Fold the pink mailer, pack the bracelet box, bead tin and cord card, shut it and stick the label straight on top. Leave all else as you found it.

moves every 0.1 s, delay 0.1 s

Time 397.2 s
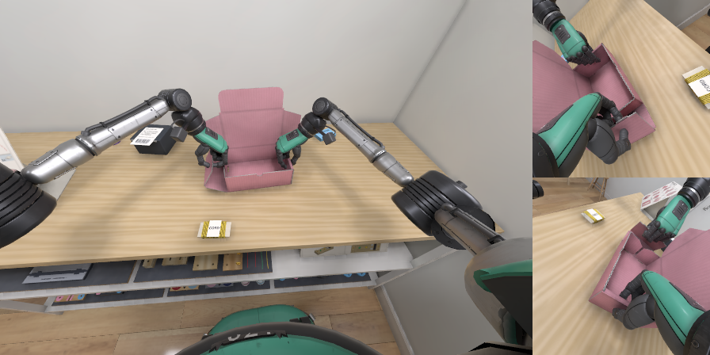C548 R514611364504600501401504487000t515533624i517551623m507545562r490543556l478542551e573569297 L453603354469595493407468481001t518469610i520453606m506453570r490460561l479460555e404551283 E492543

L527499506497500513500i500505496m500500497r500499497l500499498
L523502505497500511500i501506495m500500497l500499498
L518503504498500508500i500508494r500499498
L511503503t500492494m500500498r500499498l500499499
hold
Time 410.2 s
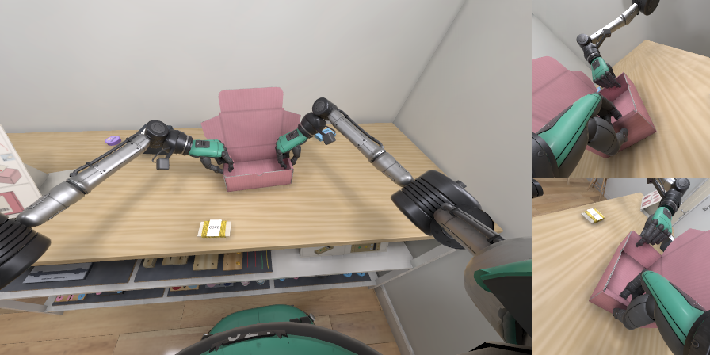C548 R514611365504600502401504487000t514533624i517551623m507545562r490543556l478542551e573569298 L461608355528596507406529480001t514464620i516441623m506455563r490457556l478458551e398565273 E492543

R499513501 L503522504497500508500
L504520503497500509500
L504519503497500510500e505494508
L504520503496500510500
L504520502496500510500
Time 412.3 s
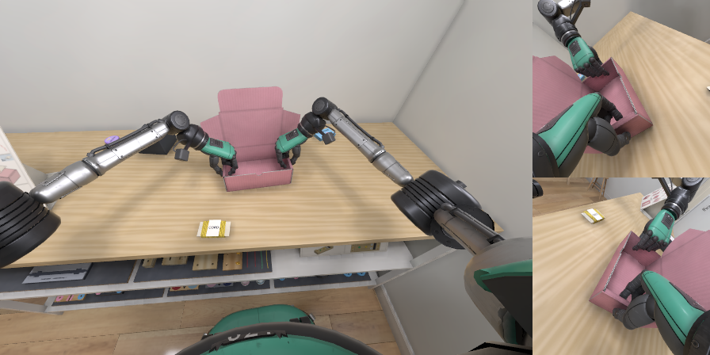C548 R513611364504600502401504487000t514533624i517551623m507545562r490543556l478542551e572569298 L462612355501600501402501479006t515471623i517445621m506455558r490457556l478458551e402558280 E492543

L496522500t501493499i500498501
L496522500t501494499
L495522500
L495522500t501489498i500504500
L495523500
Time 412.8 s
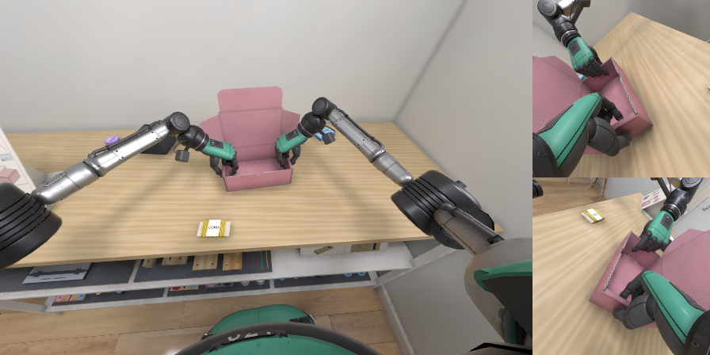C548 R513611364504600502401504487000t514533624i517551623m507545562r490543556l478542551e572569298 L462612355501600501402501479009t515473623i517442623m506455558r490457556l478458551e402559280 E492543

hold
L495523500i500502499
L495524500
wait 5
L495524500
hold
hold
hold
hold
L495525500
Li500501500
hold
hold
L496509502499500498500
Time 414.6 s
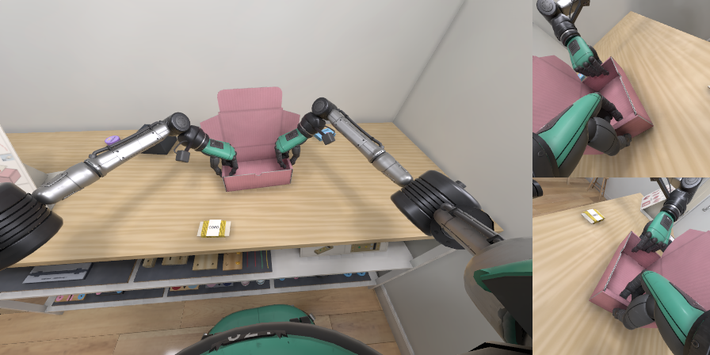C548 R513611364503600502401504487000t514533624i517551623m507545562r490543556l478542551e572569298 L462613356501600501402501479009t515473624i517444623m506456557r490457556l478458551e402559280 E492543

L494512500498500496500
L494511500498500494500
L494507499498500494500t501488497i501504499
L494503500498500494500
L494500500499500495500i500505499
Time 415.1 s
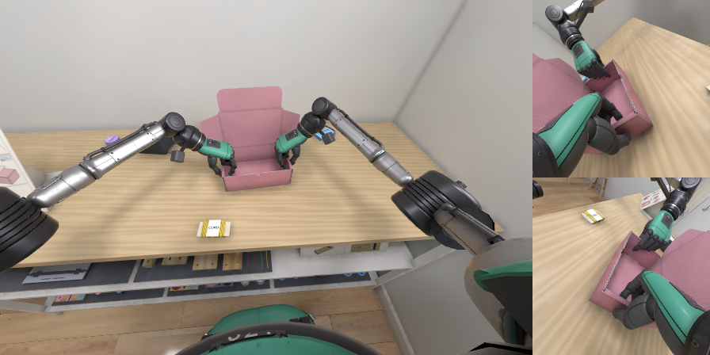C548 R513611364503600501401504487000t514533624i517551623m507546562r490543556l478542551e572569297 L461611354506600501402506480008t515471624i517443624m506454560r490457556l478458551e401559278 E492543

R501512502 L495500501500499496500i500506498
Lt501490498i501507498
Li502508497
Li501508497
hold
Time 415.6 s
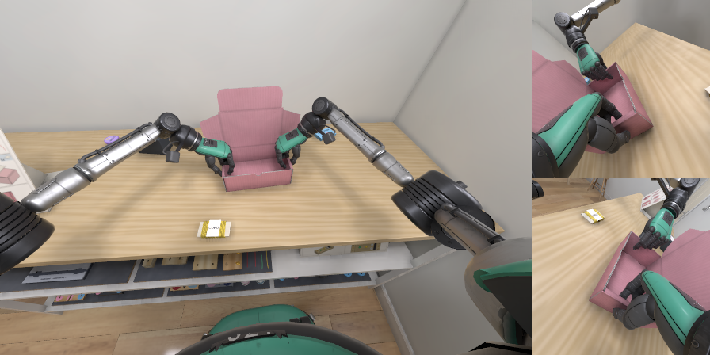C548 R513611364504600501401504487000t515533624i517551623m507546562r490543556l478542551e573569297 L461610354510599501403510480004t515468624i517443624m506454562r490457556l478458551e399560277 E492543

hold
Lt501491498i501507498
Lt502483495i503515494m500501501r500500501
L498504502499500499500t503473489i505524488
L499504502499500498500t503472488i505525487
L499504502500500498500t503471487i504524487r500500499
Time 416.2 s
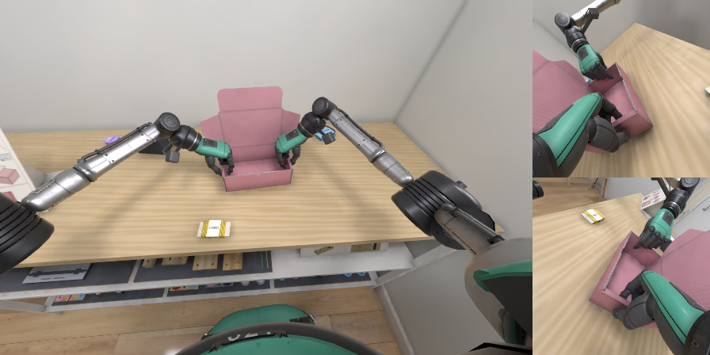C548 R513611364504600501401504487000t515533624i517551623m507546562r490543556l478542551e573569297 L461610354510599501403510480002t515467624i517446623m506454563r490457557l478458551e399560277 E492543

L499505502500499498500t504470487m500501500
L499505502500499497500i504521488
hold
hold
hold
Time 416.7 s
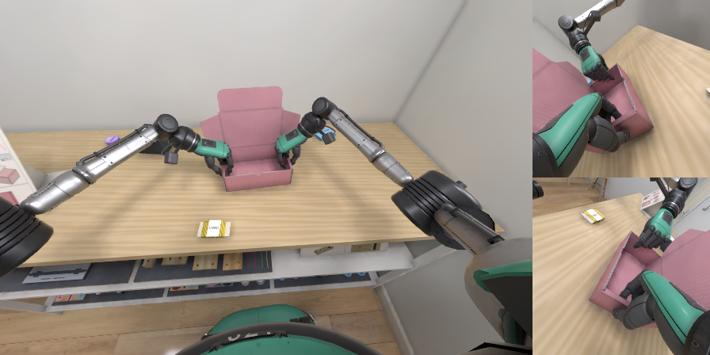C548 R513611364504600501401504487000t515533624i517551623m507546562r490543556l478542551e573569297 L461610354513599503403513479001t515466624i518448623m506454562r490457556l478458551e399561276 E492543

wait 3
L499507502t503473489i503518491
L499512502t503475490i502516492
L499517502t503477491i502515493
L499521502t503478492i502514494
L499523502t502479492i498513494
L499523501i494510495
L499523501t501479493
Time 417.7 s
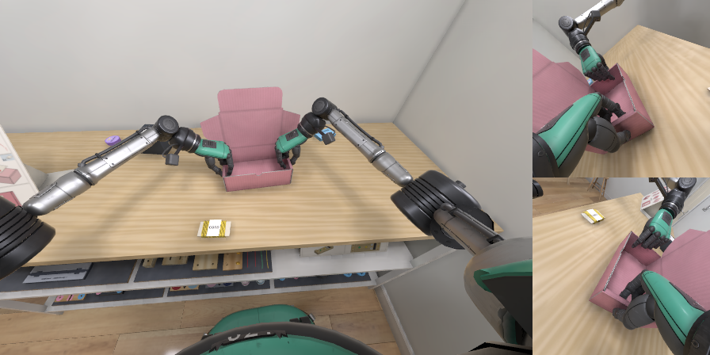C548 R513611364504600502401504487000t514533624i517551623m507546562r490543556l478542551e572569298 L461611355513599504403514479001t516468624i523449623m506453561r490457556l478458551e399562277 E492543

R500513502 L498523501i501511495
Lt501479493
L498524501
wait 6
R501508502 L498513501
R501504502 L498505501
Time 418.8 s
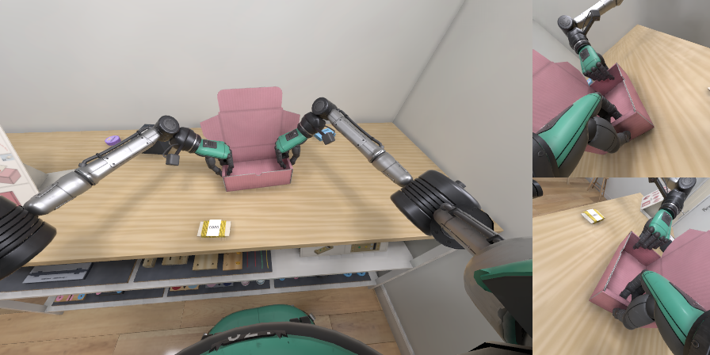C548 R513611364504600502401504487000t514533624i517551623m507546562r490543556l478542551e572569298 L461611355513599504403514479002t516469624i518449623m506454561r490457556l478458551e399562277 E492543

R500503502 L498503502
R500503501 L498503501
R499503497 L497504498t502481494i501511495
R497503493 L496504494
R495503488500501500500 L494504490500501499500
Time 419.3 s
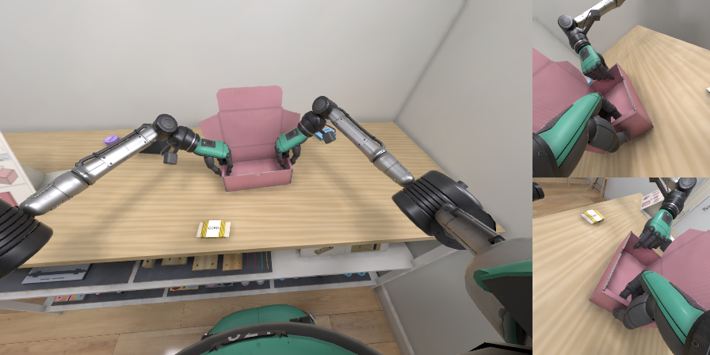C548 R513611362504600501401504487000t514533624i517551623m507545563r490543556l478542551e573569296 L461610353513599502403513479001t515467624i517448623m506454562r490457556l478458551e399561274 E492543

R494503485 L493504487
R493503483499501500500 L491504485499501499500
R493503482499501500500 L491504484499501499500
R492503482 L491503485499502500500
R493503483500501500500 L492503485
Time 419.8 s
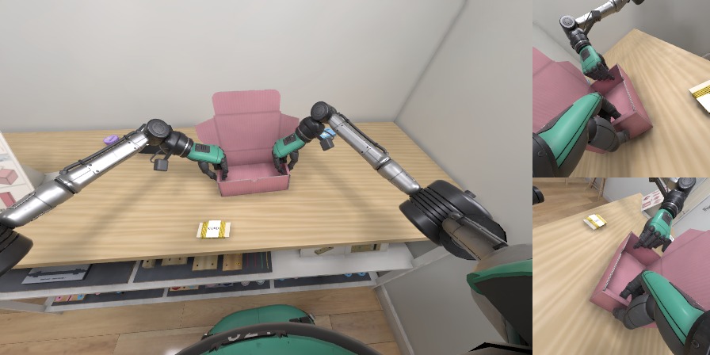C548 R511611355504600501401504489000t514533624i517551623m507545563r490543556l478542551e577572292 L458610347514599502403514481001t514466624i517447624m506454562r490457556l478458551e394562270 E492543

R493503485499501500500 L493503487i503513494
R495502487499501500500 L494503489
R496503492 L496503493
R498503496 L497503497499501499500
L499503499
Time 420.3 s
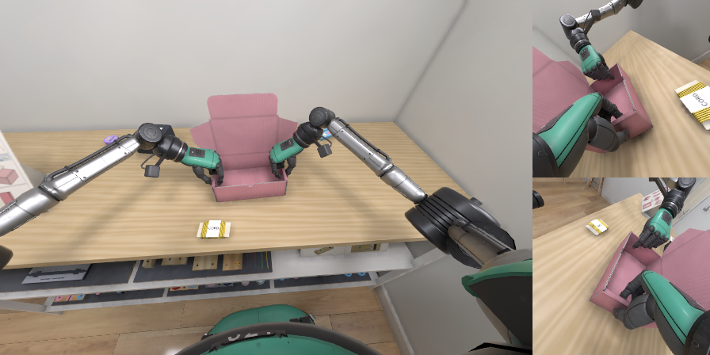C548 R508611350504600501400504491000t514534624i517551623m507545563r490543556l478542551e579574290 L455610343513599502403514482001t515466624i519447624m506454562r490457556l478458551e390562266 E492543

hold
hold
R500500500500500500500 L500500500500500500500
hold
hold
hold
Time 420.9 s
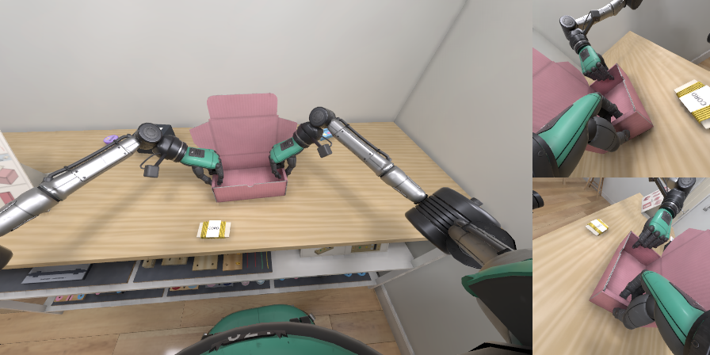C548 R508611350504600501400504491000t514534624i517552623m507545563r490543556l478542551e580574290 L455610343514599502402514483001t515467624i519447624m506454562r490457556l478458551e390562266 E492543

Rt504528489i504479488 Lt503484495
R500501500t502513496i502490496 L500501500t501493498i500506498
R500502499t500499500i499500500 L500503500t500501500i500499500
R500503499i500501500 L499503499
Rt500499500i500502500 L499503499499500500500t500501500i500498500
Rt500499500i500502500 Lt500502500i500498500
R500502500t500497500i499503500 Lt500504500i500496500
Rt501491500i498512501m500500503r500498503l501498503 Lt500508500i499489501m500501505r500501502l501502502
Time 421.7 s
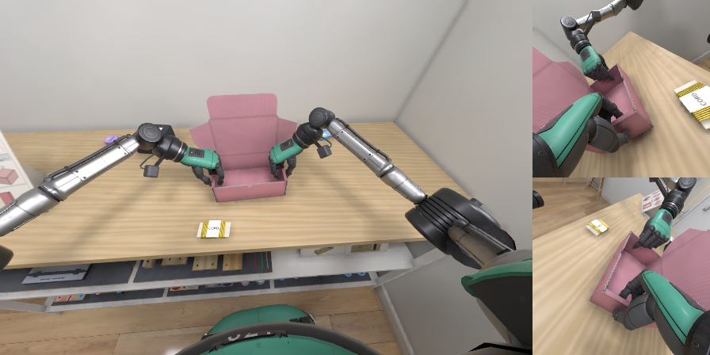C548 R508611350504600501400504491004t514531624i517555624m507545562r490543556l478542551e580574290 L455610343514599502403514483005t515470624i519444624m506454562r490457556l478458551e390562266 E492543

Ri498513502m500497507r500497504l501497504 Lt500506500i497488501m500503508r500502506l500501503
Rt501495500i499511501m500499509r500499505l500499504 Li497490501m500501509r500501504l501502506
Rm499499514r500499503l500499502 L500505500i497495500m500502510r500501503l500501504
Rt500501500i500503500m499501513l500500502 L501506500499500500500m500499513r500500502
Rm499501513r500500502 Li499499500m499498513l500500502
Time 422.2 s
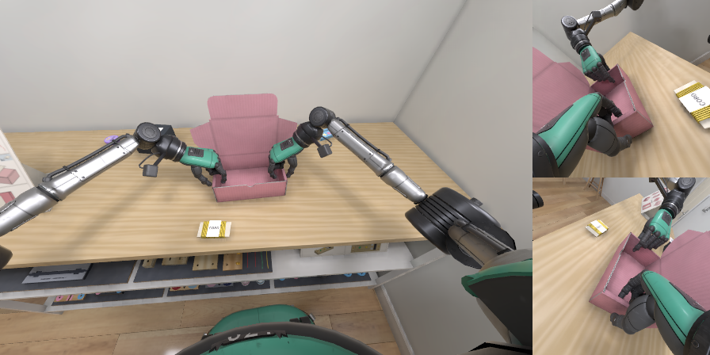C548 R508610350503600501400504491017t515523624i515569625m506542568r490541561l478540555e580574290 L455610343514599502403515483016t515476624i516431625m507458568r490459561l478460556e390562266 E492543

R501505501m500503512r500500502l501500502 L502505500m499497512r500500502
R501500502r500500502 L501503501m499497510r500500502
R500490501m500501500r500500502l501500502 L501497500m500496510r500500502l500500502
R500483500501500501500m500501496r500500502 L501491499500500502500r500500502
R501476497503500503500r500500502l500500502 L502480497502499503500m500497506
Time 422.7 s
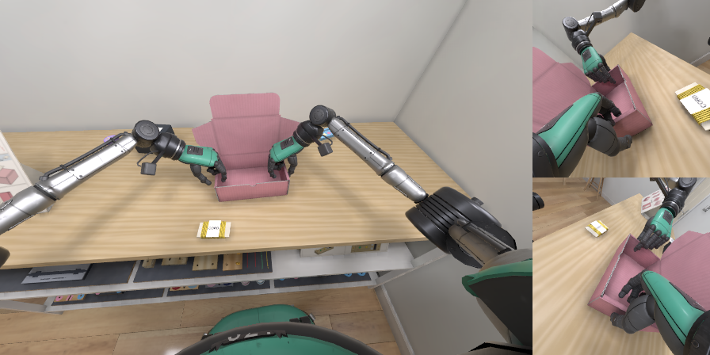C548 R508609350504600501400504491019t515523625i515570625m506545580r490541564l479539558e580574290 L455608342514599502403515482018t515476624i515430625m506456580r490459564l478461559e389562265 E492543

R502469495505501506500m500500497 L502470495505498505500m500499502r500501501l501500500
R502467493506503507500m500499498 L501466493506496505500m500501496r500501501
R502468492506506507500 L501468492506493505500m500502494
R502474492503509505500 L501474494502490503500
R502482493499513504500m500499499 L501481495499487501500
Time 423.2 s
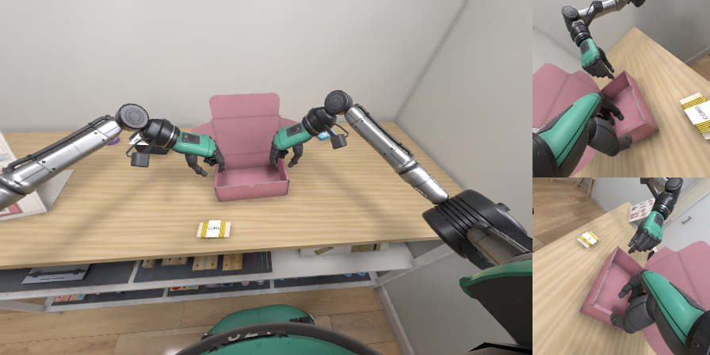C548 R509594348494599510400495497019t515523624i515570625m506545576r490540566l478539559e586572287 L455594340506599511403509476018t515476624i515430625m506456579r490460566l479461559e385556263 E492543

R501488495496516503500m500499499 L501488496496484499500m500501498e492490494
R501491495495517502500m500499499 L501491496495483498500m500501498
R501493496496513501500 L500493497496487498500m500500498
Lm500500498
hold
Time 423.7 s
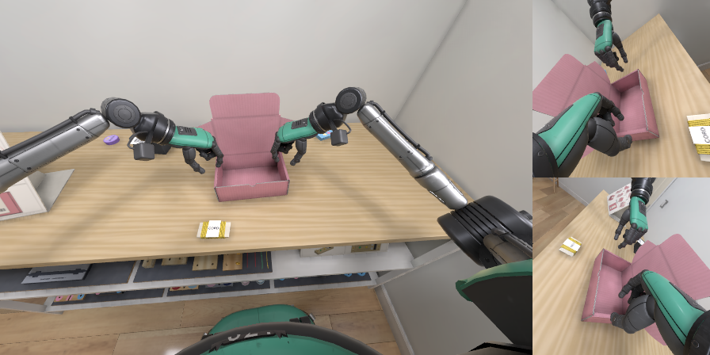C548 R509588345493600506403492521018t515524624i515570625m506544575r490540566l478539559e591572283 L456588338506600507412508453018t515476624i515430625m506457576r490460566l479461559e381552260 E492543

hold
hold
hold
R500499498 L500500498
R500499497 L500499497
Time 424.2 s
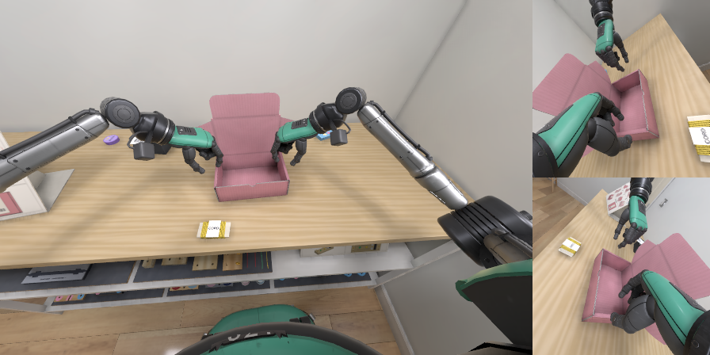C548 R509588345493600505403492521018t515524624i515570625m506543575r490540566l478539559e591572283 L456588338506600507412508453018t515476624i515430625m506457575r490460566l479461559e381552260 E492543

hold
hold
hold
B499498502
L500500500 B498493507
B495484515
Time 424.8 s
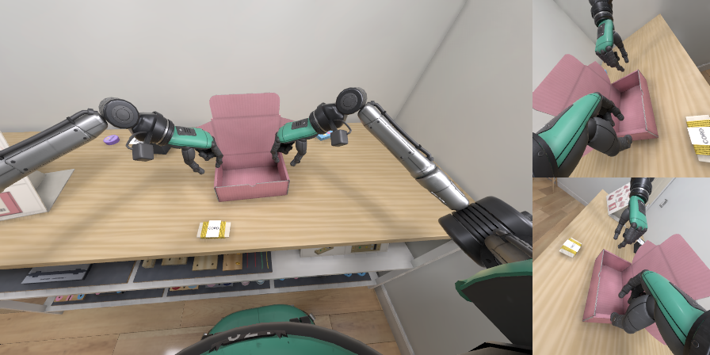C548 R509588344493600505403492521018t515524624i515570625m506543575r490540566l478539559e591572283 L456588337506600506412508453018t515476624i515430625m506457575r490460566l479461559e381552259 E492543

B493474523
B490464531
B489457538
B487452543
B487448547
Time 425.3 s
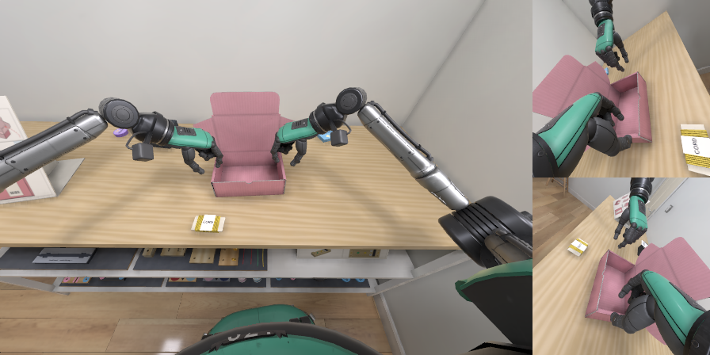C548 R509588344493600505403492521018t515524624i515570625m506543575r490540566l478539559e591572283 L456588337506600507412508453018t515476624i515430625m506457575r490460566l479461559e381552259 E492543

B486446549
B486446549
B486448547
B488451544
B489456539
